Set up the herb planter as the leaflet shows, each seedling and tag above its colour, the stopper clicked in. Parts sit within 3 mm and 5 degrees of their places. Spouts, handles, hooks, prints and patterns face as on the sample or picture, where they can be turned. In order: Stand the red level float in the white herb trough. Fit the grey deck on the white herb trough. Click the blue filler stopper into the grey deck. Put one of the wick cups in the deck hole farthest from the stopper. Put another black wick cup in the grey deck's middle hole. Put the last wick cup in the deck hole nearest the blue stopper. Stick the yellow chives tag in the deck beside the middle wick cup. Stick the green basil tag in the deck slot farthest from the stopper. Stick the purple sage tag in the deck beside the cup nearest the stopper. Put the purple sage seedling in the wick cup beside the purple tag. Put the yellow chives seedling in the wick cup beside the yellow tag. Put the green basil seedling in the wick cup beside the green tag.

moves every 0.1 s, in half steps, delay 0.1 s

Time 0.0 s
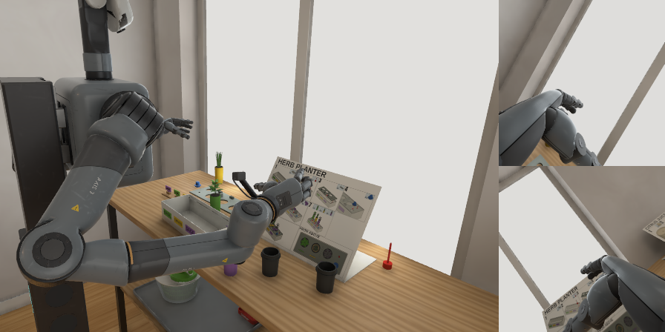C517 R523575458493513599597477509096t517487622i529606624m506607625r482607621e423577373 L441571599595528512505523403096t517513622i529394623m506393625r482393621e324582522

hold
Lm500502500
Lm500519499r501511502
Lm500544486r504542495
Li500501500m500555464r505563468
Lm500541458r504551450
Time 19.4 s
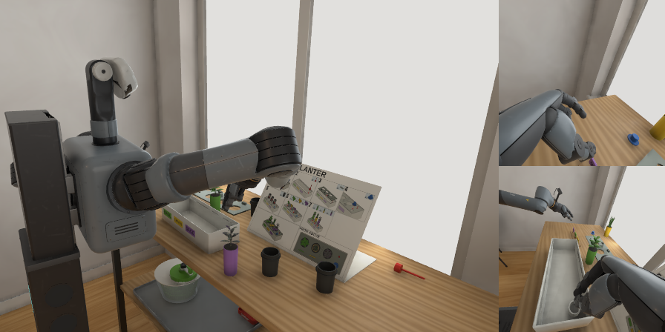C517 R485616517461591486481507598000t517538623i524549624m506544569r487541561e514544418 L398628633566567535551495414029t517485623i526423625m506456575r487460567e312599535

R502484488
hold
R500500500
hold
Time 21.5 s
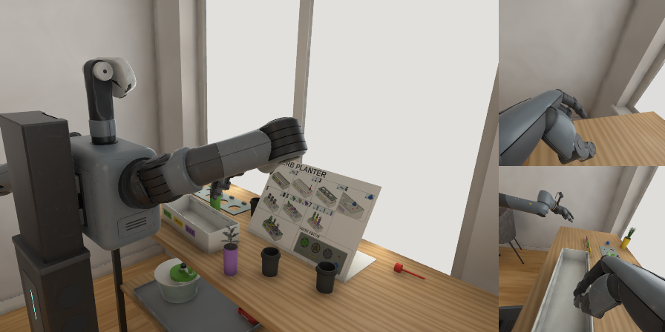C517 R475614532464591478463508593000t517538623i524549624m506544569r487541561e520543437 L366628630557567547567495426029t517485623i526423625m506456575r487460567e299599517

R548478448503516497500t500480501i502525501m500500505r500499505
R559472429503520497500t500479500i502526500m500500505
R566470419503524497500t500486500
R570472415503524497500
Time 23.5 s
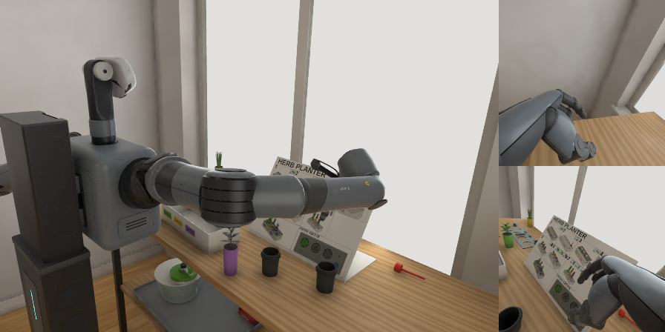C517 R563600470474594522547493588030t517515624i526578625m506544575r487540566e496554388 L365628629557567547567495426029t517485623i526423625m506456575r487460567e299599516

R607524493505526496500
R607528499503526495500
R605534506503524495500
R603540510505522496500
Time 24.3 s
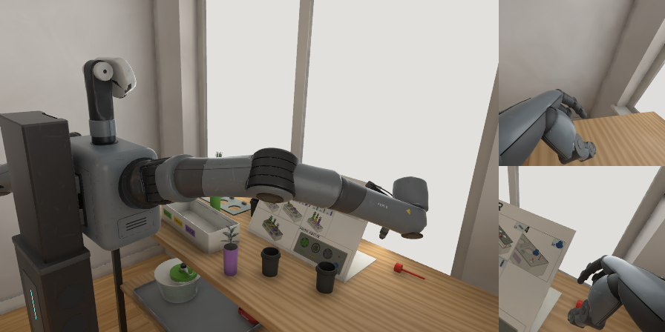C517 R607615471487593533573486567030t517515624i526578625m506544575r487540566e517556413 L365628630557567547567495426029t517485623i526423625m506456575r487460567e299599516

R569584509503518495500
R556586506502516496500
R541572503502512499500
R525552503502508499500
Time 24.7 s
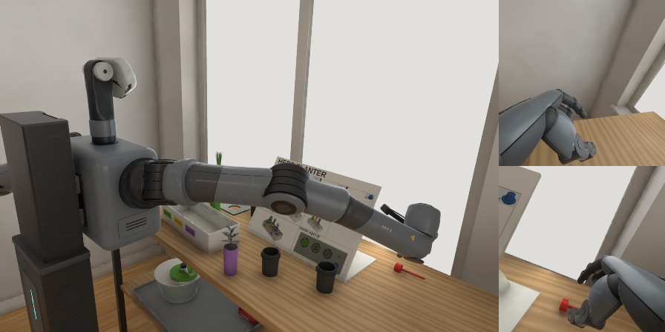C517 R621632472492593537580484558030t517515624i526578625m506544575r487540566e523571425 L365628630557567547567495426029t517485623i526423625m506456575r487460567e299599516

R513528503
hold
R498500501500502500500
hold
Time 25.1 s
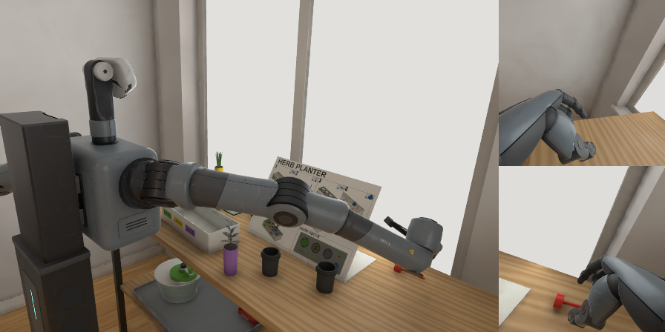C517 R624637472494593537581483556030t517515624i526578625m506544575r487540566e524574427 L365628630557567547567495426029t517485623i526423625m506456575r487460567e299599516

R500500500
hold
hold
R498512507t500504500i500497500
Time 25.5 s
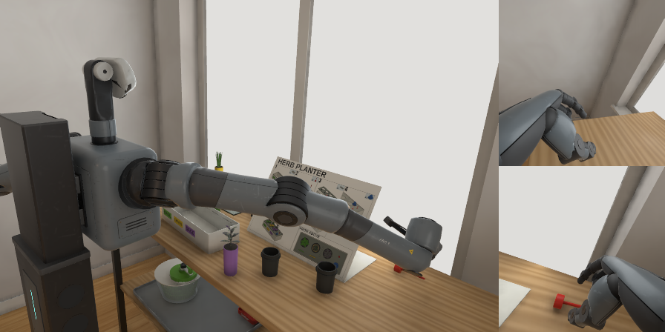C517 R624637472494592538582483555030t517515624i526578625m506544575r487540566e524574427 L365628630557567547567495426029t517485623i526423625m506456575r487460567e299599517

R496524511t500506500i499495500
R495532517500498500500
R495534519t500505500i499495500
R492538522t500504500i499495500
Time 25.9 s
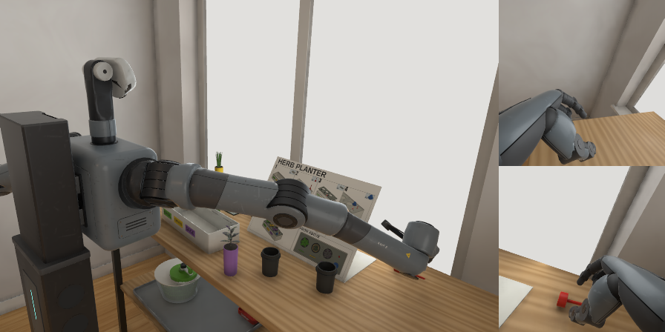C517 R623642475493592538581483556022t517520624i526574625m506544575r487540566e524578429 L365628630557567547567495426029t517485623i526423625m506456575r487460567e299599517

R492536522t500504500i499495500
R492530519t500505500i499495500
R494524515t500505500i499495500
R496512508t500505500i499495500
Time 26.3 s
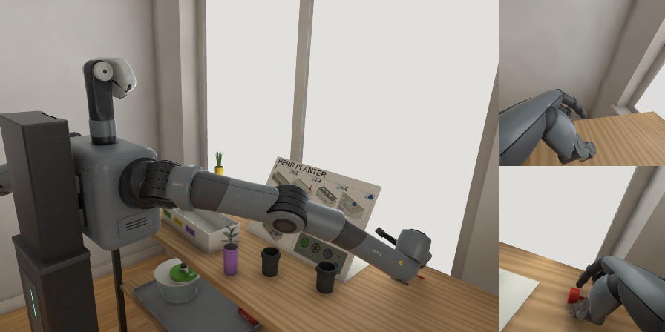C517 R621649479494592538581483556014t517525624i525567625m506544575r487540566e524581430 L365628630557567547567495426029t517485623i526423625m506456575r487460567e299599517

Rt500501500i500498500
Rt501503499i499495498m500500499r500500499
Rt501505498i499492497m500500497r500500497
hold
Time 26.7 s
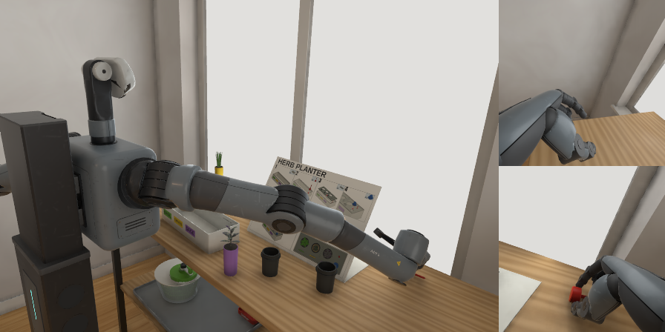C517 R621649479494593537581483556012t516526624i525566625m506544574r487540566e524581430 L365628629557567547567495426029t517485623i526423625m506456575r487460567e299599517

Rt501507499m500500497r500500497
Rm500500497r500500497
Rm500500497r500500497
hold
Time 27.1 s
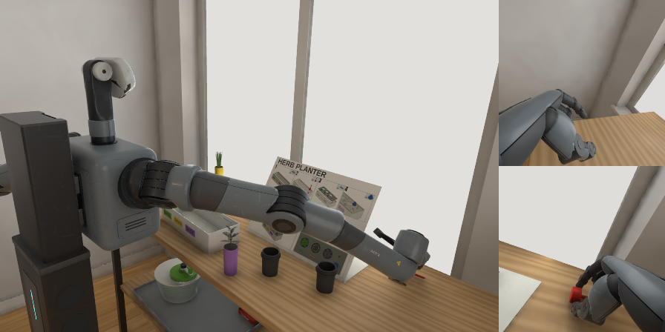C517 R621649479494593537581483556012t516526623i525565624m506544570r487540562e524581430 L365628629557567547567495426029t517485623i526423625m506456575r487460567e299600517

Rt502507499m500500497r500501498
hold
R501506504
R501502504m500500498r500501499
R500496503
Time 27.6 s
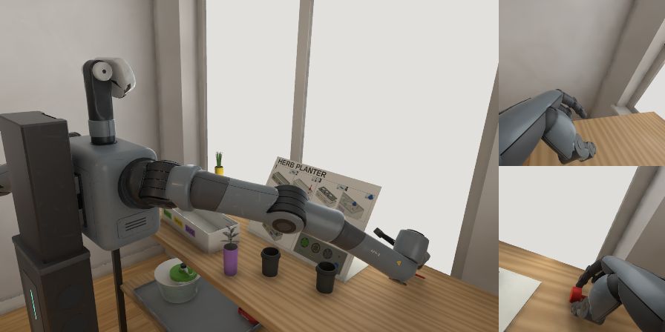C517 R621649480494593537581483556012t516526624i525565624m506544566r487541559e524581430 L365628629557567547567495426029t517485623i526423625m506456575r487460567e299600516

R498488501
R500482500t502506499i500494499
R500482497t502504499i500496499m500500501 L500500500
R500490497m500500502r500500501
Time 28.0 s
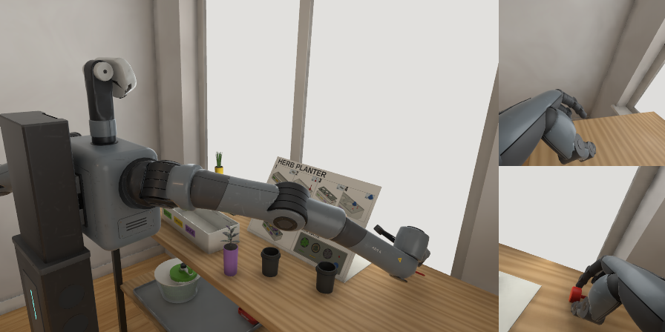C517 R621646480494593537581483556012t517526624i525565625m506544566r487542559e524578429 L365628629557567547567495426029t517485623i526423625m506456575r487460567e299600516

Rt501505499r500500502
Rm500500502
hold
R499498498 L500500500
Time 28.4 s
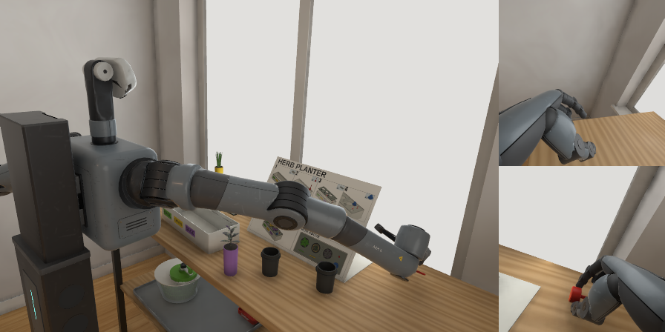C517 R621646480494592537581483556012t517526624i525565625m506544568r487542560e524578429 L366628630557567547567495426029t517485623i526423625m506456575r487460567e299600517

R497488490499498496500
R497476477496496488500
R497462458495492481500
R496456441493490475500
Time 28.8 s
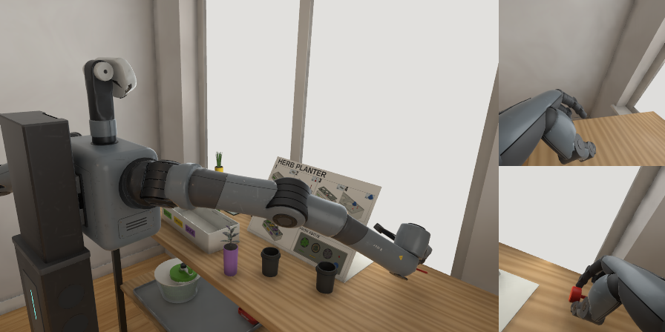C517 R621641475500594535578478559012t517526624i525565625m506544568r487542561e523572422 L366628630557567547567495426029t517485623i526423625m506456575r487460567e299600517

R498456427489488470500 L497500500
R499462419489488468500
R497468413489488468500
R492472414489488468500
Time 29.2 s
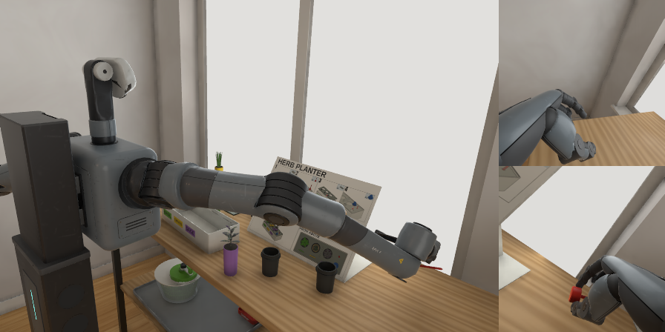C517 R621633457519594528566466567012t517526624i525565625m506544568r487542561e517566409 L365628630557567547567495426029t517485623i526423625m506456575r487460567e299600517

R487476418489488468500
R484482420489488468500
R478486425489488468500
R472490430486488467500
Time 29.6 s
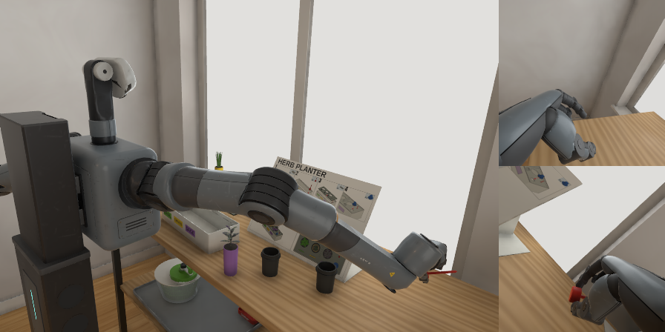C517 R618628440539589523550458575012t517526624i525565625m506544568r487542561e510559399 L365628630557567547567495426029t517485623i526423625m506456575r487460567e299600517

R467492434486488467500
R463494438488488466500
R455498441488488466500
R449500446488488469500
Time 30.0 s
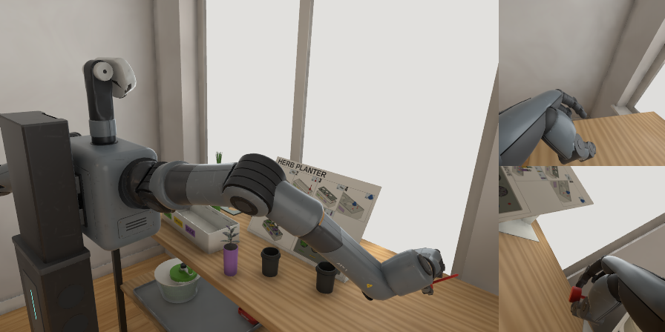C517 R611626426559579520532455583012t517526624i525565625m506544568r487542561e502551394 L365628630557567547567495426029t517485623i526423625m506456575r487460567e299600517

R444502453488488469500
R438506458488488466500t500506499i499495499e468476482
R434508463488488466500i499494499m500500499e468480482
R431510468489488468500t501507499r500500499
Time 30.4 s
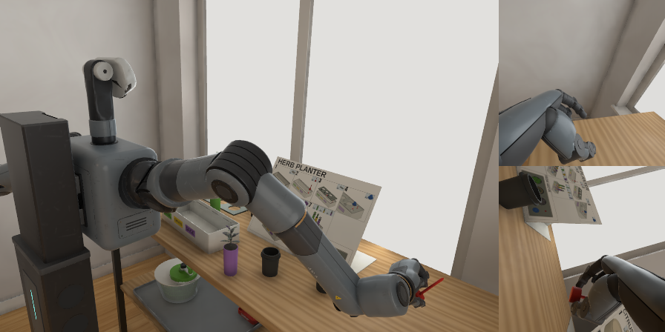C517 R598626417575564519514457589012t516527623i525566625m506544568r487542561e496546390 L365628630557567547567495426029t517485623i526423625m506456575r487460567e299599517

R423516472488488469500i499493499m500500498r500500498
R417518477486486467500
R414522482486486467500i499493498m500500498
R413528485488488469500
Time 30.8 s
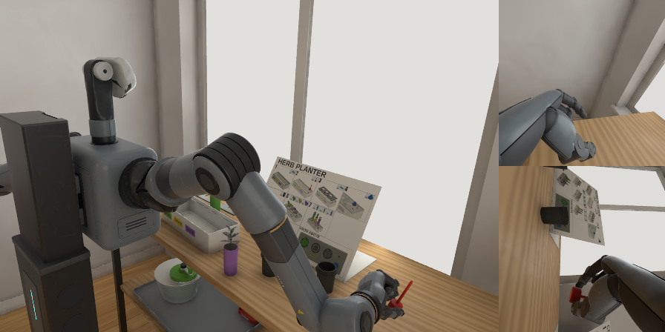C517 R581630412586546521496464593011t516527624i525565625m506544566r487542559e491543388 L365628630557567547567495426029t517485623i526423625m506456575r487460567e299599517

R413536488489488468500
R416544488489486468500
R430554490490488472500
R450560489491490476500
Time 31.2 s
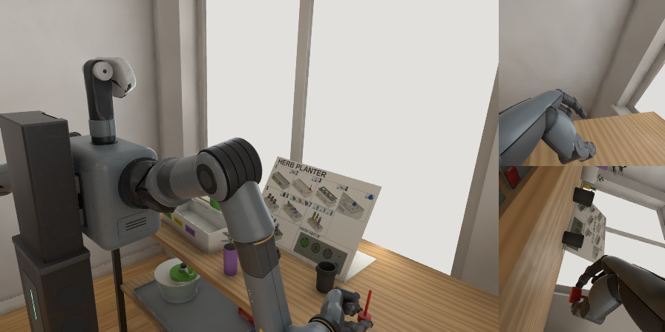C517 R564638409593527526481474595011t516527624i525565625m506544565r487542559e495547389 L365628630557567547567495426029t517485623i526423625m506456575r487460567e299599517

R474556493494494487500
R490544498t502505499i500495499m500500501
R498524501t502504499i500496499m500500502r500500501
L500500500
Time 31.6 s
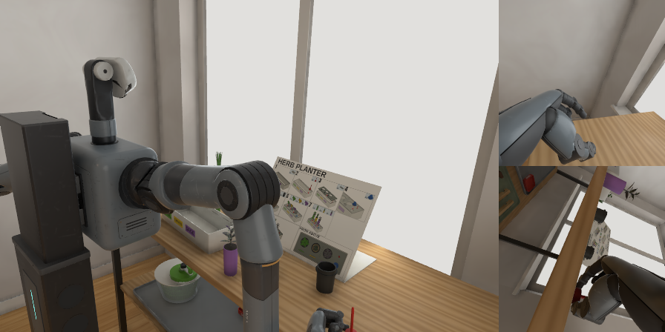C517 R560647408593522528477478595012t517526624i525565625m506544566r487542559e501555391 L365628630557567547567495426029t517485623i526423625m506456575r487460567e299599516

Rt501505499m500500502r500499502
hold
hold
R500502500
R500506500
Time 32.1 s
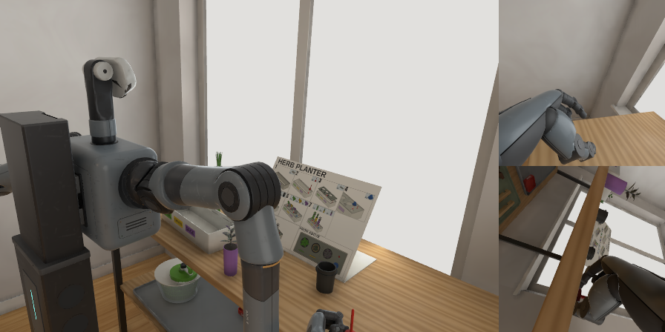C517 R560647408593523528477478595012t517526624i525565625m506544568r487541561e501555391 L366628630557567547567495426029t517485623i526423625m506456575r487460567e299599517

R500508500
R500506500
R502506499
R500506500
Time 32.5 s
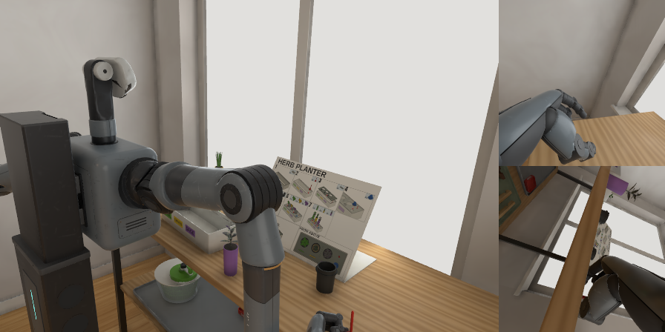C517 R560649408593523528477478595012t517526624i525565625m506544568r487541561e502556391 L365628630557567547567495426029t517485623i526423625m506456575r487460567e299599517

R500506500
R500506500
R500508500
R500500500
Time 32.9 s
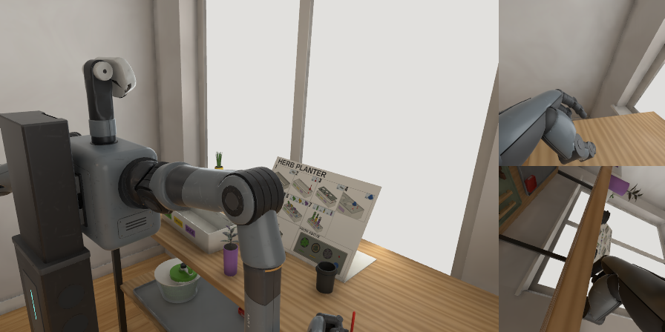C517 R560650408593522528477478595012t516526624i525566625m506544568r487541561e503558392 L365628630557567547567495426029t517485623i526423625m506456575r487460567e299599517

hold
R500498500
hold
hold
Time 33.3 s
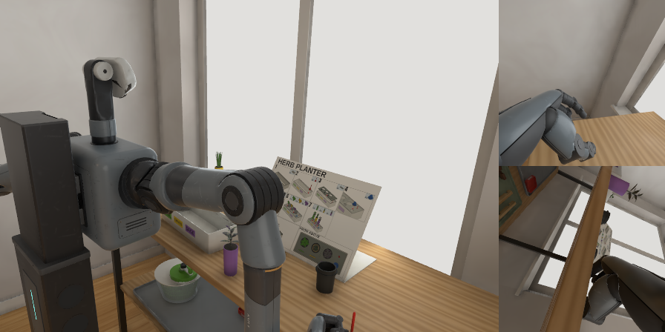C517 R560649408593523528477478595012t517526624i525566625m506544568r487541561e503557392 L365628630557567547567495426029t517485623i526423625m506456575r487460567e299600517

hold
R500498500t501503499i500497499
Rt500501500i500499500
R500498500t500499500i500501500
Rt500498500i500502500
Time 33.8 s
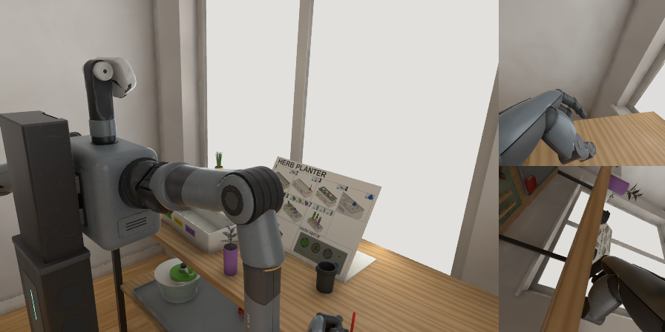C517 R560649408593523528477478595013t517526624i525566625m506544568r487541561e502557392 L365628630557567547567495426029t517485623i526423625m506456575r487460567e299599517

R500496500t500498500i500502500
R497494500t500497500i500503500
R490490498t500493500i501507500m500500502r500500502
R481488492t500488500i501512500m500500504r500499504
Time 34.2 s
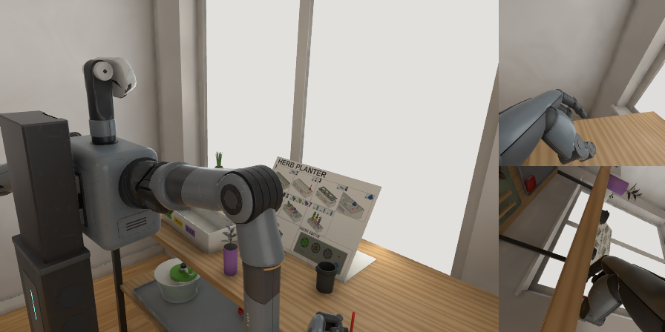C517 R560648408593523528477478595017t517523624i526569625m506544568r487541561e502555391 L366628630557567547567495426029t517485623i526423625m506456575r487460567e299599517

R469486487i501511500m500500505r500499504
R462484485m500500504r500500503
R463484486m500500503r500500502
R470486488
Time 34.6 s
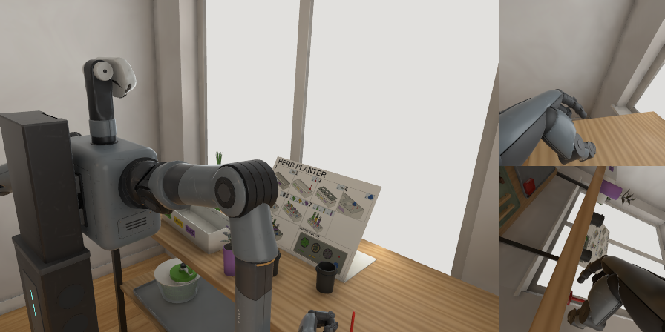C517 R553645406593523528477478595034t517512624i527581625m506544573r487540565e499552390 L365628630557567547567495426029t517485623i526423625m506456575r487460567e299599517

R482492494r500500501
hold
hold
hold
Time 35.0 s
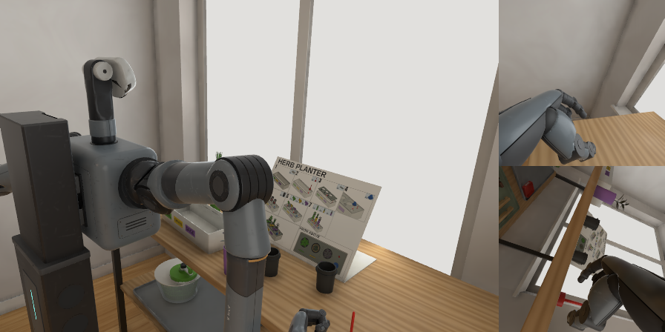C517 R550644404593523528477478595035t516512624i527581625m506544575r487540566e498551390 L366628630557567547567495426029t517485623i526423625m506456575r487460567e299600517

R502494499494496499500i500499500
R504486499489492499500t501511499i499489499m500500499r500500499
R506478498482486497500t500502500i500498500m500500501r500500501
R510472500476480496500t500508499i499492499m500499500r500501500
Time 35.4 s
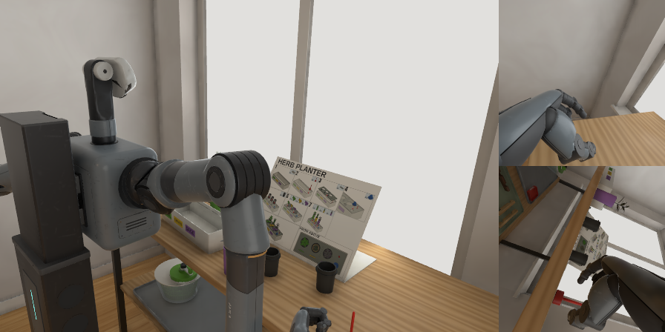C517 R551641404592524531471485595026t517517623i526575625m506544574r487540566e495547389 L365628630557567547567495426029t517485623i526423625m506456575r487460567e299599517

R513466500475478497500t500498500i500502500m500500501r500500501
R514464499473478499500
R516462497472476497500e476460509
R516462497472476497500
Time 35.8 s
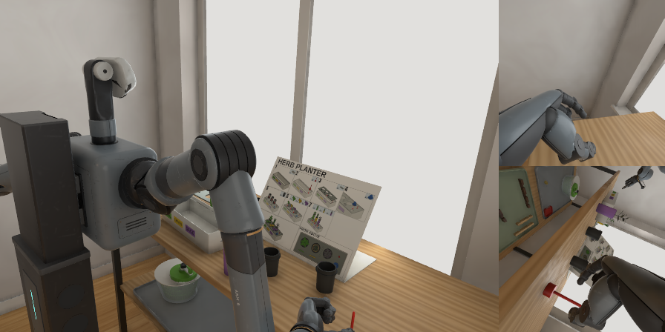C517 R553634404586529541456505590028t517516623i526576625m506544575r487540567e489538390 L365628630557567547567495426029t517485623i526423625m506456575r487460567e299600517

R516464500472476497500
R516462500473478496500
R514462499473478496500
R513462500472478497500
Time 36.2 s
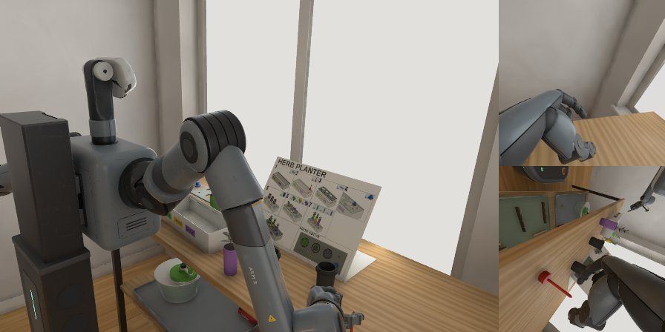C517 R556626405580536548442524578028t517516623i526577625m506544575r487540567e485531392 L365628630557567547567495426029t517485623i526423625m506456575r487460567e299600517

R513464500472476497500
R513464503475476497500
R511466501473478499500
R511466501472478497500
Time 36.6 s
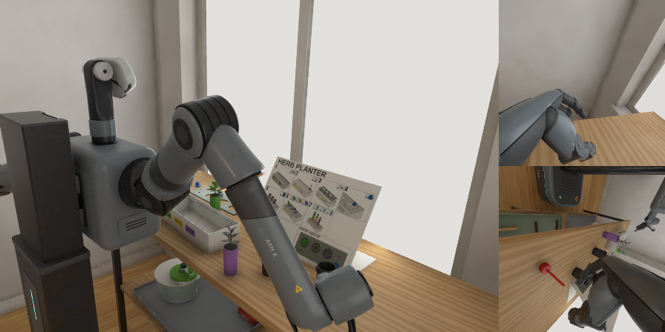C517 R559619405572546553431539560028t517516623i526577625m506544575r487540567e482526395 L366628630557567547567495426029t517485623i526423625m506456575r487460567e299600517

R510466500473476496500
R508466501473476496500
R507468502472478497500
R505468503472478497500
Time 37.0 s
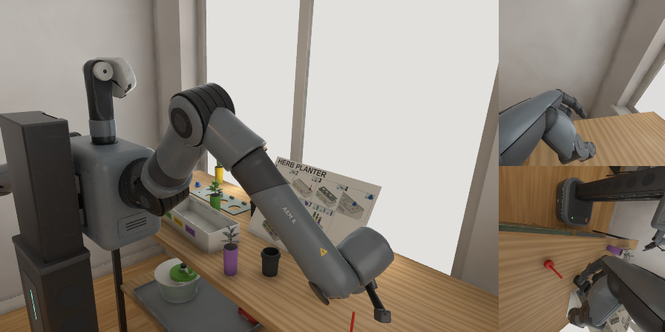C517 R560612405564555554424552538028t517516623i526577625m506544575r487540567e480522399 L366628630557567547567495426029t517485623i526423625m506456575r487460567e299600517

R505470503472476497500
R504472505473476499500e488490504
R503472503473478499500e475502479
R503474503473478496500e470512465
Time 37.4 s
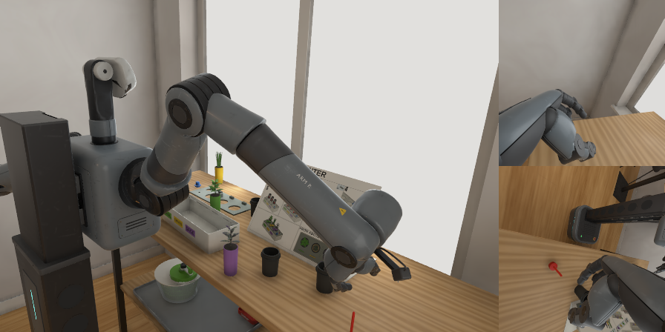C517 R561606406556565552420559513028t517516623i526577625m506544575r487540567e477520400 L366628630557567547567495426029t517485623i526423625m506456575r487460567e299599517

R501476502473476496500e474518464
R498478504472476497500e482518471
R498480504472478497500e485514479
R498480504472478497500e490510485
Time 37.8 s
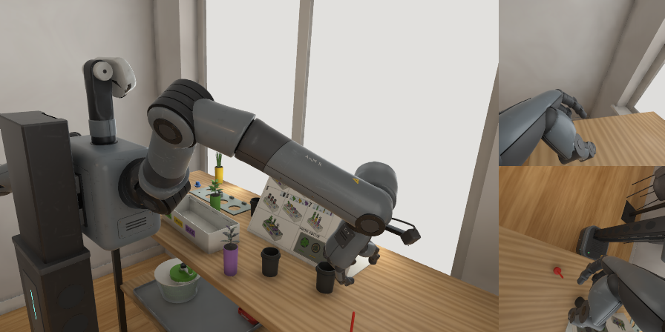C517 R560601407550573547422561487028t517516623i526577625m506544575r487540567e473523393 L365628630557567547567495426029t517485623i526423625m506456575r487460567e299600517

R495482504472478497500e493508488
R494486505472478497500e494508489
R493488503472476497500e495508491
R494490505472476497500e497506493
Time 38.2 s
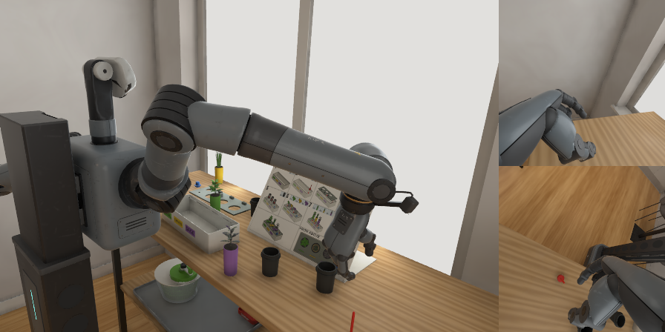C517 R559598407544581539428558462028t517516623i526577625m506544575r487540567e471525391 L365628630557567547567495426029t517485623i526423625m506456575r487460567e299599517

R492492506472478497500e498506494
R489496506472478497500e496504495
R487500506470478498500e497504497
R489504506472478497500e499504496
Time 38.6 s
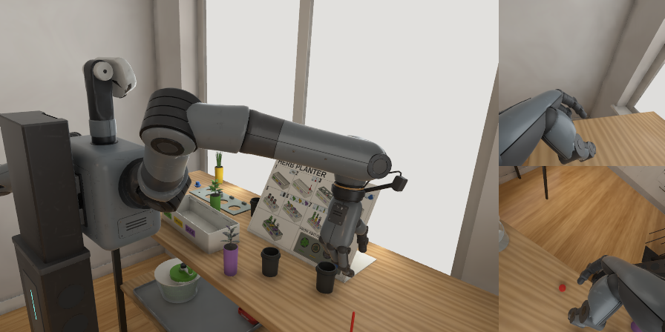C517 R557597408541587528437549439028t517516623i526577625m506544575r487540567e470526390 L365628630557567547567495426029t517485623i526423625m506456575r487460567e299600517

R488510507472478497500e499504496
R488514507472476497500e499502498
R487520506472476497500e501500502
R487528506472478497500e504502499
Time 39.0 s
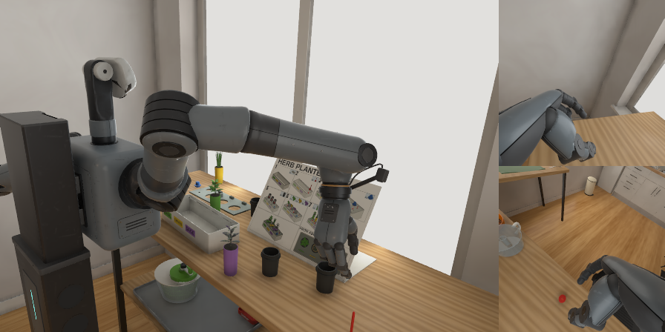C517 R554601409539591516451535420028t517516623i526577625m506544575r487540567e470526389 L365628630557567547567495426029t517485623i526423625m506456575r487460567e299600517

R485540507473478496500e512508496
R485552507473478496500e517508499
R488564504473478499500
R491572505475480497500
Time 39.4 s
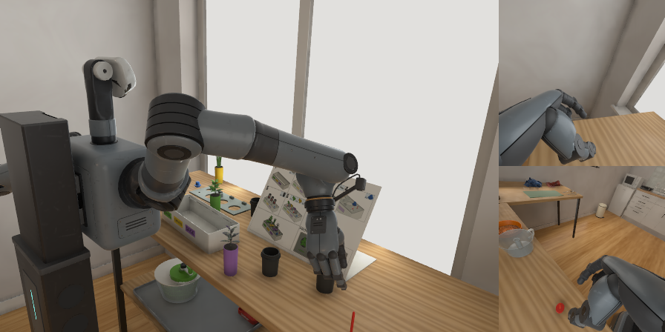C517 R551611409540592504466519408028t517516623i526577625m506544575r487540567e473527389 L365628630557567547567495426029t517485623i526423625m506456575r487460567e299599517

R494564505480484498500
R494548502486490498500
R496524501
hold
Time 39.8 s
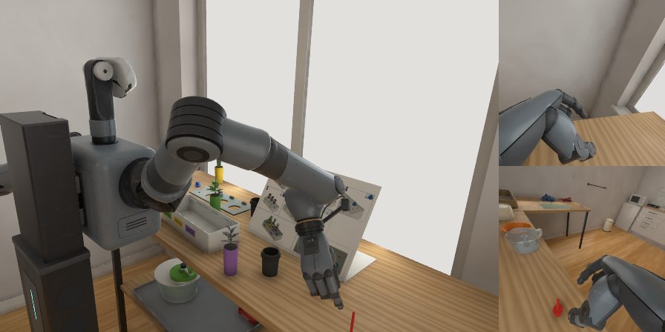C517 R550622410541591497474509404028t517516623i526577625m506544575r487540567e480529391 L366628630557567547567495426029t517485623i526423625m506456575r487460567e299599517

R500500500
R500500500
R502502499t500503500i500498500
R509510498t500505500i500495500
R517518499
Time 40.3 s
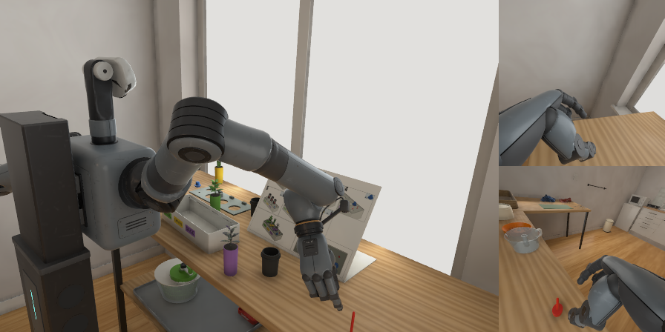C517 R551622410541591497474509404026t517517623i526576625m506544575r487540567e481529391 L365628630557567547567495426029t517485623i526423625m506456575r487460567e299599517

R524526498500498500500t500504500i500495500
R530530496t500503500i500496500
R529534495t500503500i500496500
R527534496t500503500i500495500
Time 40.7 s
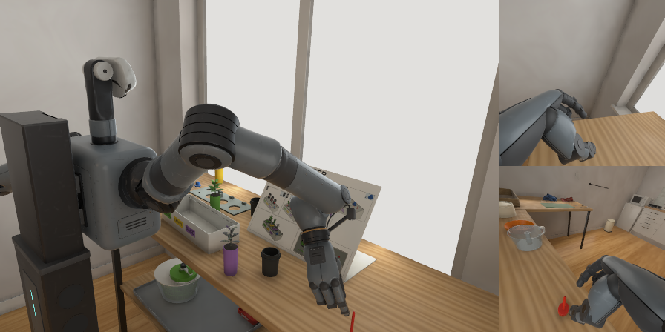C517 R556628409541591498474509404019t517522623i526570625m506544575r487540567e487533392 L366628630557567547567495426029t517485623i526423625m506456575r487460567e299599517

R523528497t500504500i500496500
R517522499i500495500
R509512498t500504500i500495500
Rt500504500i500495500
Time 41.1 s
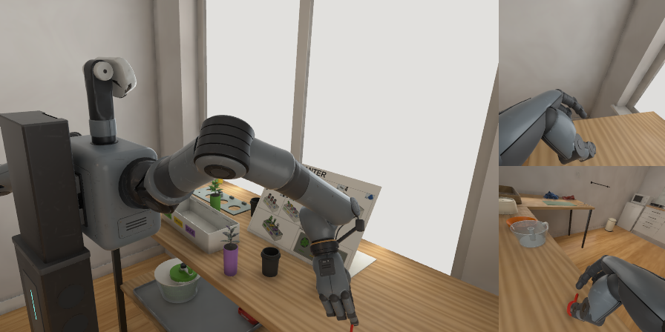C517 R560634409541591498474509404012t517525623i525564625m506544575r487540567e492537393 L366628630557567547567495426029t517485623i526423625m506456575r487460567e299599517

Rt500504500i500495500
Rt500504500i500495500
Rt500504500i500495500
Rt500504500i500495500
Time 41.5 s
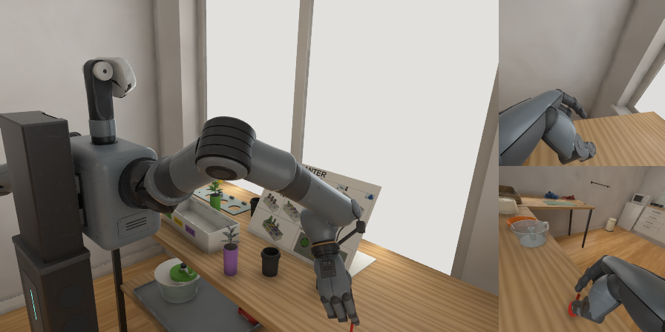C517 R560634408541591498474509404004t517530623i524558625m506544575r487540567e492537393 L365628630557567547567495426029t517485623i526423625m506456575r487460567e299599517

Rt500504500i500495500
Rt500504500i500495500
Rt500504500
Rt499500500
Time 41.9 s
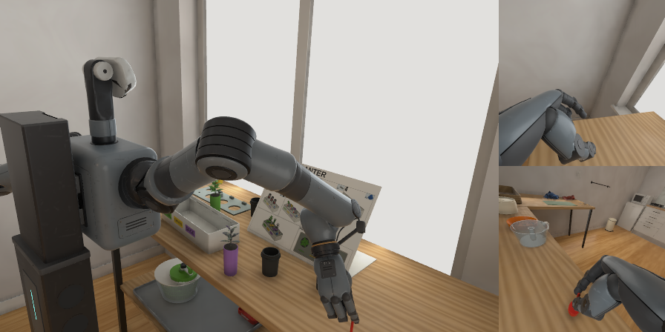C517 R560634408541591498474509404000t517534624i524553626m506544575r487540567e492537393 L365628630557567547567495426029t517485623i526423625m506456575r487460567e299599517

Rt500503499i499495498m500500498r500500498
Rm500500497r500500497
Rt501506499i500494498m500500497r500500497
Rm500500497r500500497
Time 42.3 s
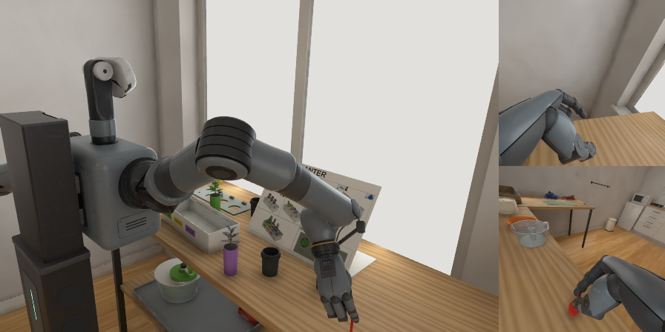C517 R561634408541591498474509404000t516534623i524551625m506544573r487540565e491537393 L365628630557567547567495426029t517485623i526423625m506456575r487460567e299599517

Rm500500497
R500498500r500501498
R501494502
R501490502
